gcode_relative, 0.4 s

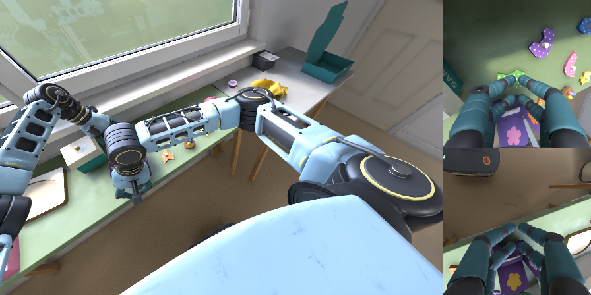R 383 130 75, 7 35 -94, -1 94 35, 3, tips 19 -10 132, 19 10 131, -19 10 131, -19 -10 131. L 613 135 71, -7 -34 -94, 1 -94 35, 3, tips 19 9 131, 19 -10 131, -19 -10 131, -19 10 131. Base. Camera 117 -34 529, 50 -27 -82, -48 -88 0

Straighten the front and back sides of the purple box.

T1 G91 G1 X5.9 Y0.7 Z-10.5 A0.0 B0.0 C0.0 S3.2
T2 G91 G1 X-3.7 Y-0.2 Z-9.3 A-0.1 B0.1 C-0.6 S2.9
